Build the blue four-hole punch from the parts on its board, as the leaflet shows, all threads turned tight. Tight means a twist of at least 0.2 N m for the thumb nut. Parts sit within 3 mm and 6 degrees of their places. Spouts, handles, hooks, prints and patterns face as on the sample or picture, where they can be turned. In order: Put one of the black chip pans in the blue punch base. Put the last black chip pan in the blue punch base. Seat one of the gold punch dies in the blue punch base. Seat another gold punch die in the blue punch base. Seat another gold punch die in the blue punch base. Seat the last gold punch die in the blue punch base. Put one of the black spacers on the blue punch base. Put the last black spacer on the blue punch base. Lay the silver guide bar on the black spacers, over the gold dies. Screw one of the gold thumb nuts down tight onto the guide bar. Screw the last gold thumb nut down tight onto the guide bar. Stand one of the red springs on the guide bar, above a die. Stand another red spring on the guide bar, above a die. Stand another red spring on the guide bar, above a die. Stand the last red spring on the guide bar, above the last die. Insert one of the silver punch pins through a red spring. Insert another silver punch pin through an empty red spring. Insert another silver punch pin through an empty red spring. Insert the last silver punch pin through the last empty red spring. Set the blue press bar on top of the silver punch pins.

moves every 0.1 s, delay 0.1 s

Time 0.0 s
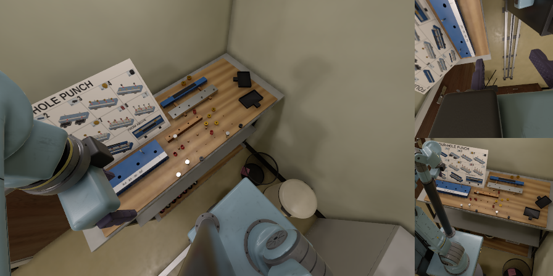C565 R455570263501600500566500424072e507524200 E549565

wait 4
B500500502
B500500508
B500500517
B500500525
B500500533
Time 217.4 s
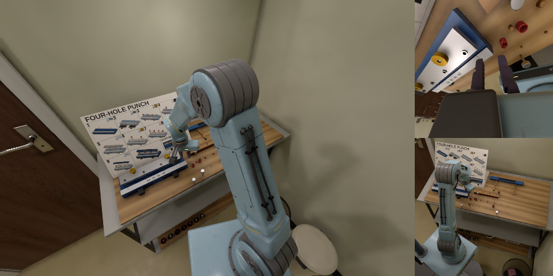C545 R472639358500600500600500508023e506532311 E488545

R518510495500477499500
R514509496500482499500
R508509497500490500500
R504508499500496500500
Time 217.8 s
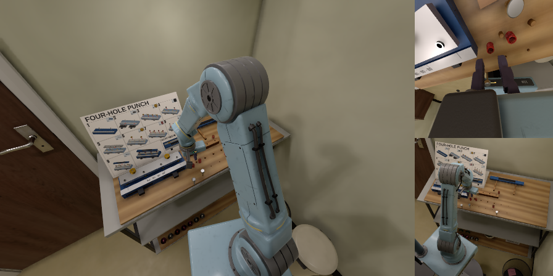C545 R480644356500600500592500539023e511531314 E488545

R501505500499498500500
R500502500
hold
hold
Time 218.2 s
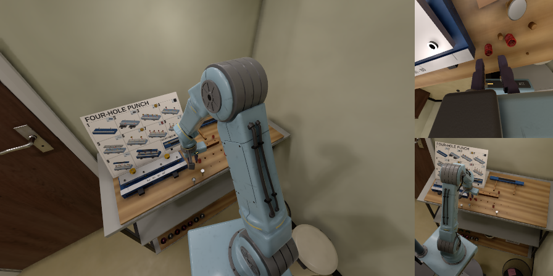C545 R480645356500600500591500541023e511532315 E488545

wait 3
R500504500
R500509500
R500514500
R500516500
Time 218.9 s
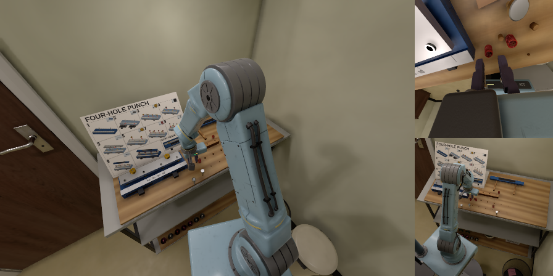C545 R480648356500600499591500541023e509533317 E488545

R500515500
R501511500
R501506500
R500503500
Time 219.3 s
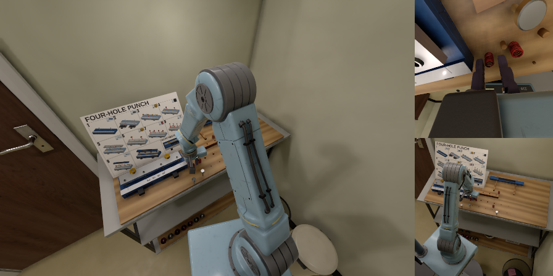C545 R480653356500600499591500541023e508536319 E488545

hold
R500500500
R500500500500500500477
hold
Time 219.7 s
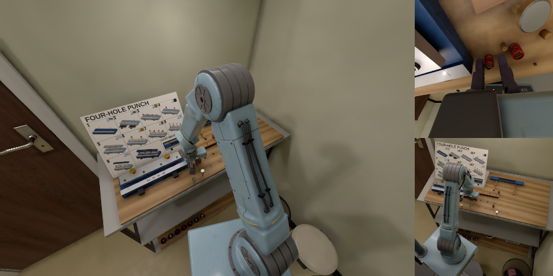C545 R480654356500600500591500541023e507536320 E488545

R500500500
hold
hold
hold
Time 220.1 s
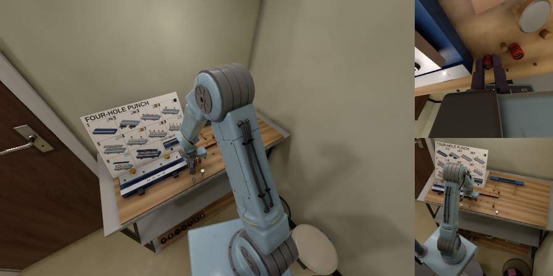C545 R480654356500600500591500541014e507536320 E488545

hold
hold
R500493500
R500484500
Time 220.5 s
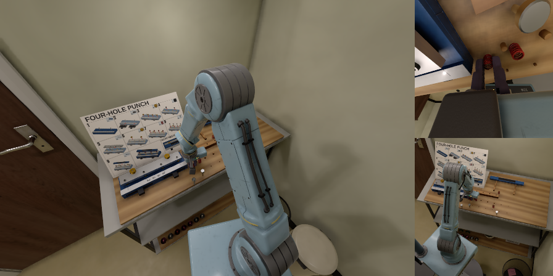C545 R480653356500600499591500541014e507536320 E488545

R499470500
R495460499
R483461494500499500500
R469470488500498500500
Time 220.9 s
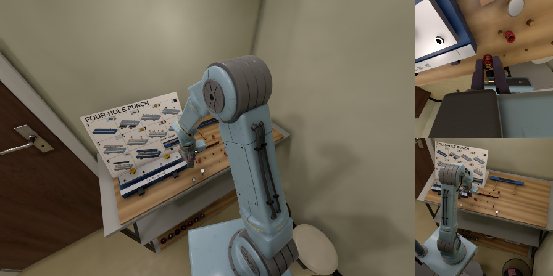C545 R478639355500600500591500541014e511531313 E488545

R458483484500498500500
R453495482500498500500
R450502482500497500500
R450502481500497500500
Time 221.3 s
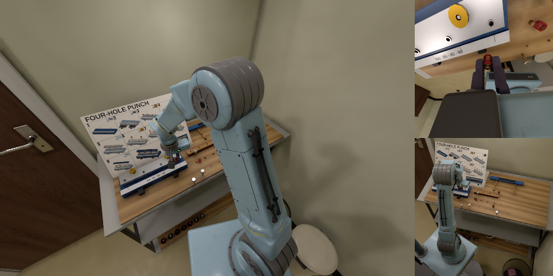C545 R457634347500600500590500544014e504531307 E488545

R451501481500497500500
R451501481
R451502481500498500500
R451502482500497500500
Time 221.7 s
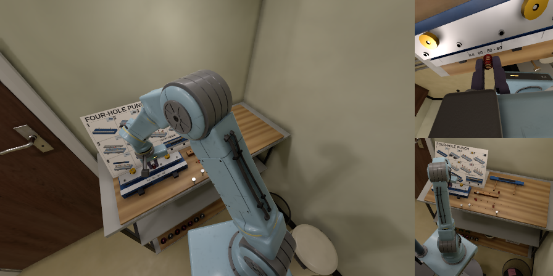C545 R438634340501600500588500547014e495534306 E488545

R452501482499497501500
R454501482500497501500
R461501485
R469502488500499500500
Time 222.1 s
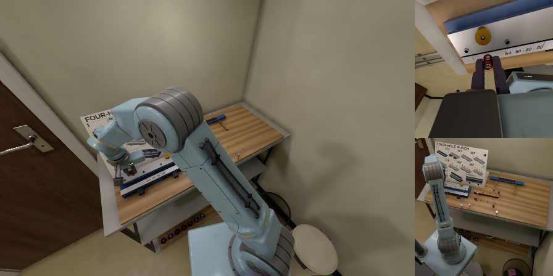C545 R418634332500600500586500551014e482541305 E488545

R480503493
R490503496
R497502499
hold
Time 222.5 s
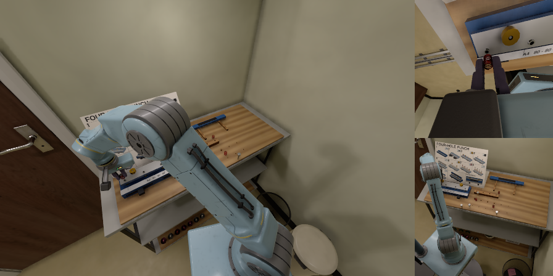C545 R410635330500600500586500552014e476546304 E488545

R500500500
R500500500500499500500
hold
R500500500
hold
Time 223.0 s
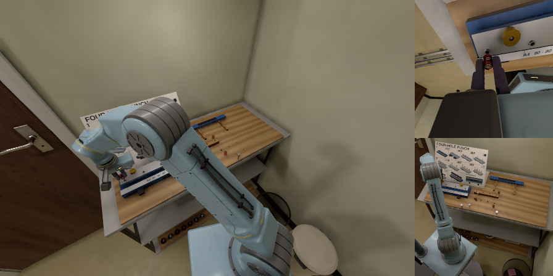C545 R410635330500600500585500552014e476546304 E488545

hold
R501503499504500503500
R502507498508500505500
R501508497509500505500
R500508499508500505500
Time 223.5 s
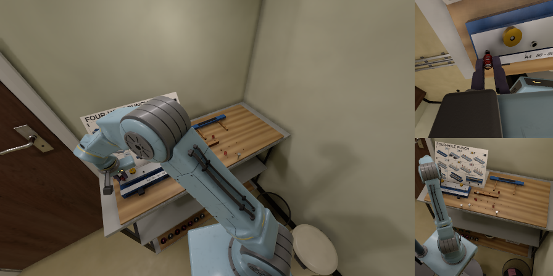C545 R410638329495599509585500552014e477544300 E488545

R500505500505500503500
R500503502
R498502503
R498502502499500500500
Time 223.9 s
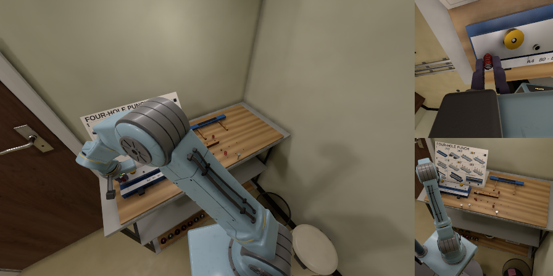C545 R410640329492599513585500552014e476543299 E488545

R499501501496500498500
R499501501493500496500
R500502501492500495500
R500503500492500495500
